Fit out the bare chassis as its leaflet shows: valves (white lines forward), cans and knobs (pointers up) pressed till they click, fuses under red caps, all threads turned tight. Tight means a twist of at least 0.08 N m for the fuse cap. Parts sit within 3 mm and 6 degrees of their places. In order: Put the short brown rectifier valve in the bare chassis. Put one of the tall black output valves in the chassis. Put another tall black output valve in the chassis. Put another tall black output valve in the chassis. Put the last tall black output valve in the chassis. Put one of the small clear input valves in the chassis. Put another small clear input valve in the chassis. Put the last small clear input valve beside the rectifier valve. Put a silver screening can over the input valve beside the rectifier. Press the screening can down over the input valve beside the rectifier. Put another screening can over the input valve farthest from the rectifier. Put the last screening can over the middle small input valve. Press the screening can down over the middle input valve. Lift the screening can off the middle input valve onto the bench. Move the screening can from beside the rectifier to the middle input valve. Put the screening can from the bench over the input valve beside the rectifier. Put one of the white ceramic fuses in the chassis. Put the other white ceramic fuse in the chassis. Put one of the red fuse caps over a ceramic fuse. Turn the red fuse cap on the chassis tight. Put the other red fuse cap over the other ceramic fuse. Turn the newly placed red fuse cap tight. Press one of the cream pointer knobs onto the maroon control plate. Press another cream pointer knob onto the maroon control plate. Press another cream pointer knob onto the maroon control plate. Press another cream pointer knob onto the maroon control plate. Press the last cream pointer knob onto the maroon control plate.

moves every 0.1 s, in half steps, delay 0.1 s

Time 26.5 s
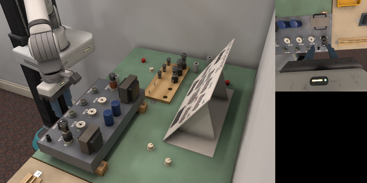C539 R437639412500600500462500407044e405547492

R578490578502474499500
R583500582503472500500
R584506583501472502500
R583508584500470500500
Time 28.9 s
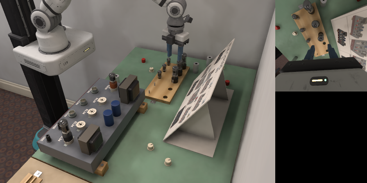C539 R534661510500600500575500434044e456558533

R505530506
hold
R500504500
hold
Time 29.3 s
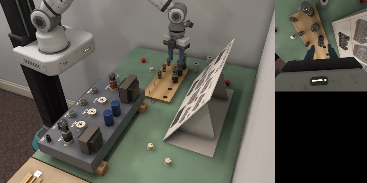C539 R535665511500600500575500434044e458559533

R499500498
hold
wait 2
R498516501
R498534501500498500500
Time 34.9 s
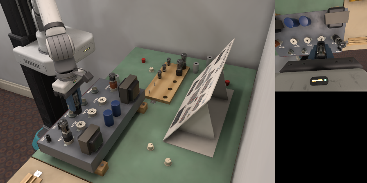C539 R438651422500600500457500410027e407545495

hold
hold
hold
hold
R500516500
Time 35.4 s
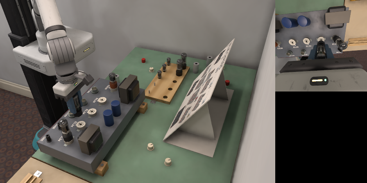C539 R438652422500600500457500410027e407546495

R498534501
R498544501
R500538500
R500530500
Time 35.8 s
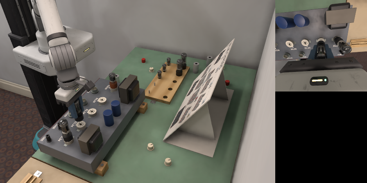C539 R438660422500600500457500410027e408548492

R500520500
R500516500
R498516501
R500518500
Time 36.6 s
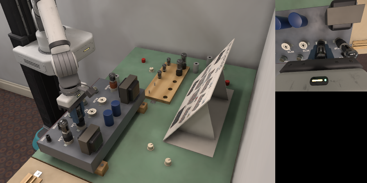C539 R438665422500600500457500410027e409551489

R500528500
R500526500
hold
hold
R500514500
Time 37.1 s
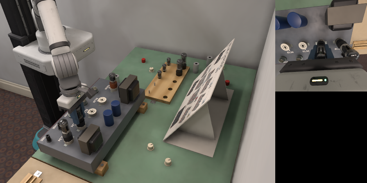C539 R438665422500600500457500410027e410551489

R500506500
R500500500
R500496500
hold
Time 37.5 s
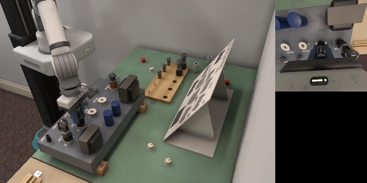C539 R438665422500600500457500410027e409551490

hold
R500496500500502500513
hold
R500496500500500500500
hold
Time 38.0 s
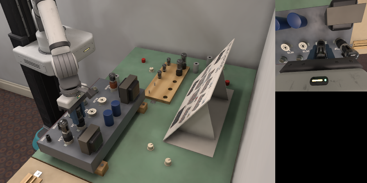C539 R438665422500600500456500410040e409550490

hold
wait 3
R498486501
R498466501
R500438500
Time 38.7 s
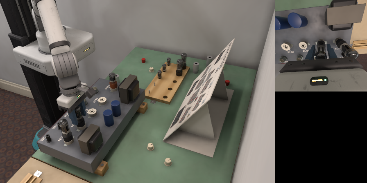C539 R438663422500600500457500410040e409549491

R501420502
R505412503
R511416509500500500504
R530432529
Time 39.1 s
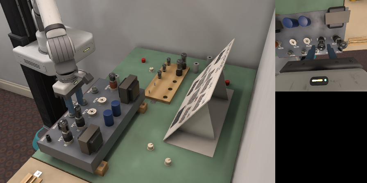C539 R439647423500600500457500410040e406543498

R551450551
R570472569
R578488578
R582500580
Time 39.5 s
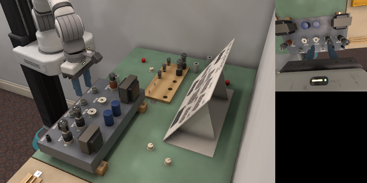C539 R450638434500600500457500410044e410538507

R583506582
R583510582
R582510580502498499500
R580512581
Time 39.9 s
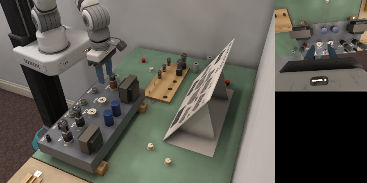C539 R467639451500600500457500410044e417537515

R580514581
R580514581
R583514582
R582514580
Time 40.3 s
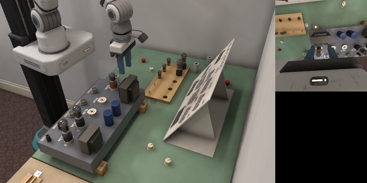C539 R484642468500600500457500410044e424537520

R582514580
R580514581
R580514581
R580516581502498499500
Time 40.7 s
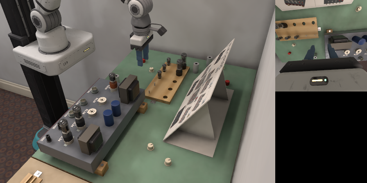C539 R501645485500600500457500410044e434541526

R580516581
R582516580
R582516580
R580520581
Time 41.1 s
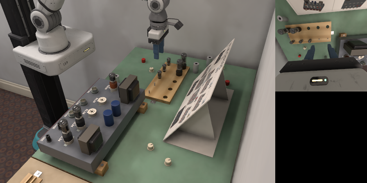C539 R518648502500600500458500409044e444546532

R579522580
R578530578
R572540572
R554550554
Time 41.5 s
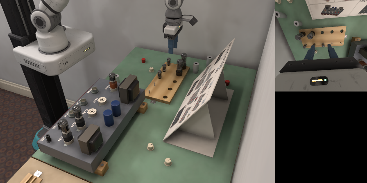C539 R535654519500600500458500409044e456556538

R534556534
R515544514
R504528505
R498512501
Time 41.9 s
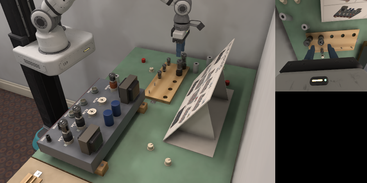C539 R541664525500600501458500409044e461562539

R498504501
R500500500
hold
hold
R500516500500498500500
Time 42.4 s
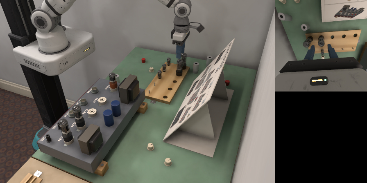C539 R541665525500600501458501409044e461562539

R498534501
R498556501
R500568500
R500576500
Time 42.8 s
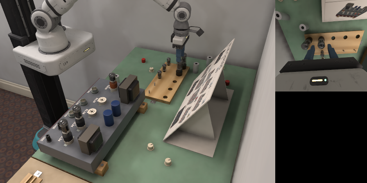C539 R541673525500600501459501409044e465567539

R500570500
R497552500
R497532500
R500514500
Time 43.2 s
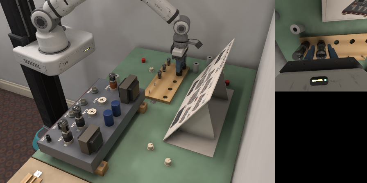C539 R541686525500600501459501409044e468573538

hold
R500498500
R498498501499500498460
R500498500500500500460
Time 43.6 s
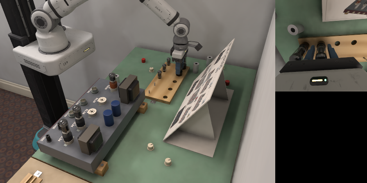C539 R541687525500600501459501409044e468573538

R500500500500500500460
R499500498500500500467
hold
hold
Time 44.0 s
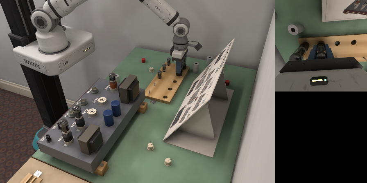C539 R541687525500600500459501409027e468573538

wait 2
R500484500
R499466498
R489436491
R476416481
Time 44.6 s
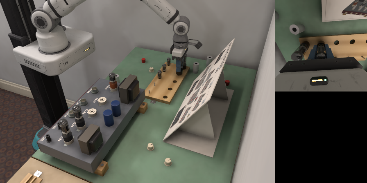C539 R541683525500600500459501409027e466569538

R460406466
R445412455
R436420444
R431426441
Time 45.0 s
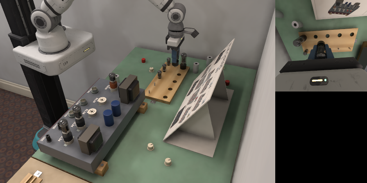C539 R532664517501600501459501409027e454554535

R428432438
R427436436
R424442433
R423446432
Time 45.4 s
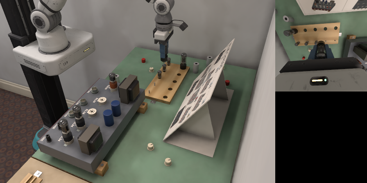C539 R517650504501600501459501409027e440543531

R422450430
R420454429
R419460427
R418466426498502501500
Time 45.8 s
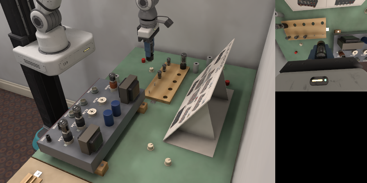C539 R500640489501600501459501409027e428536528

R417470424
R415476422
R415482422
R415486422
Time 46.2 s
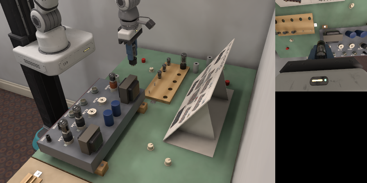C539 R482635473501600501458501409027e418533524

R414494421
R414502421
R417512421
R418522423
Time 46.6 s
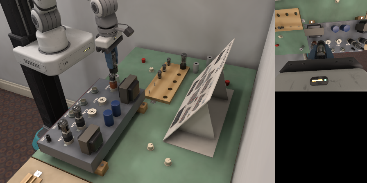C539 R465634457501600501458501409027e411533518

R421536426
R429550432
R447562450
R468564469
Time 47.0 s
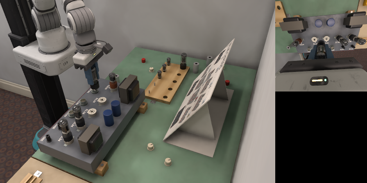C539 R449643442501600501458501409027e409537508

R487550488
R497532497
hold
hold
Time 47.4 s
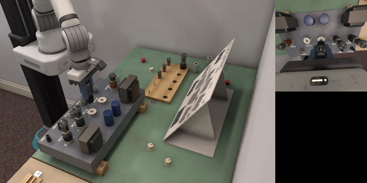C539 R446652439500600500458500409027e410540504

R500500500
hold
hold
hold
R500516500
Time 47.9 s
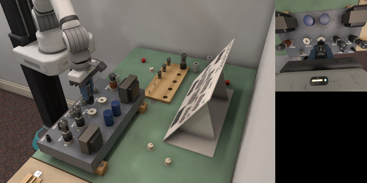C539 R446652439500600500458500409027e410540504

R500534500
R500544500
R500540500
R500532500
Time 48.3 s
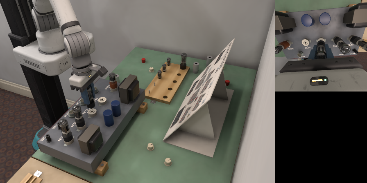C539 R446659439500600500458500409027e412543501

R500522500
R501516502
R503518500
R503520500
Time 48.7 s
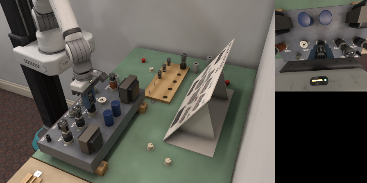C539 R446663439500600500458500409027e413544499

R502522499
R502526499
R502528499
R503528500
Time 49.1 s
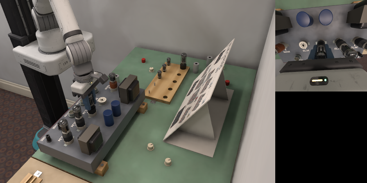C539 R446665439500600500458500409027e413545498

R503534500
hold
hold
R503520500
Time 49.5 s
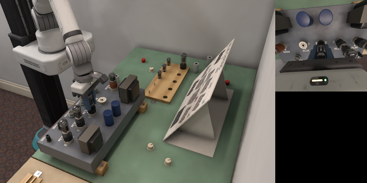C539 R446665439500600500458500409027e413545498

R502508499
R502500499
R502496499
hold
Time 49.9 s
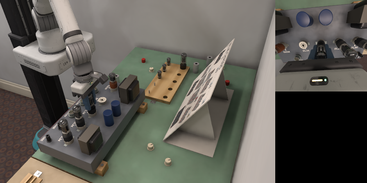C539 R446665439500600500458500409027e413544499

hold
R502484499
R500474500
R501472502
hold
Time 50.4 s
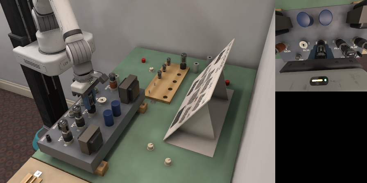C539 R446662439500600500458500409027e412543500

hold
hold
hold
hold
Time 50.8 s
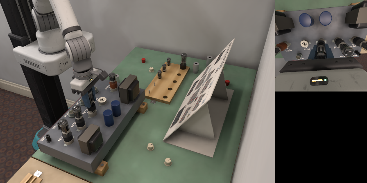C539 R446661439500600500458500409027e412543501

hold
R499502498
hold
R500508500
R500512500
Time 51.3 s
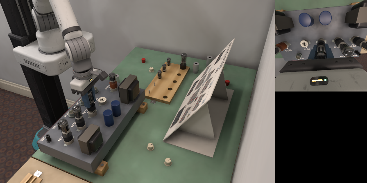C539 R446661439500600500458500409027e412543500

R500516500
R500518500
R500518500
R500520500
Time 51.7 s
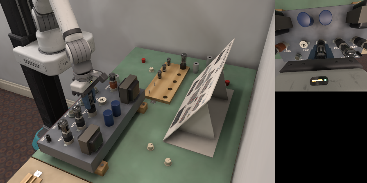C539 R446663439500600500458500409027e412544499

R500524500
R500528500
R500530500
R500532500
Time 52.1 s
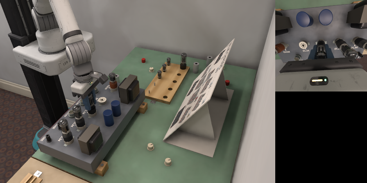C539 R446665439501600500458500409027e413545498

R500538500
R500542500
hold
hold
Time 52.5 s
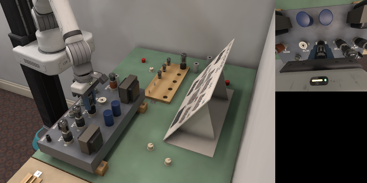C539 R446665439501600500458500409027e413545498

R500526500
R500510500
R500502500
R500496500
hold
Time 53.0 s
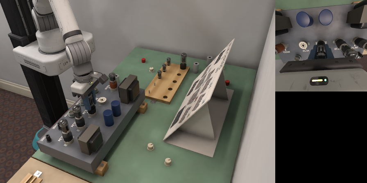C539 R446665439501600500458500409027e412544499

hold
R500496500500500500513
hold
hold
hold
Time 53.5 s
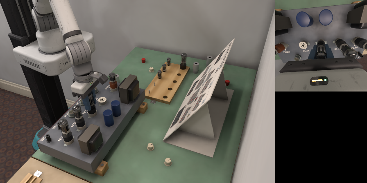C539 R446664439501600500458500409036e412544499

hold
hold
R500486500
R500466500
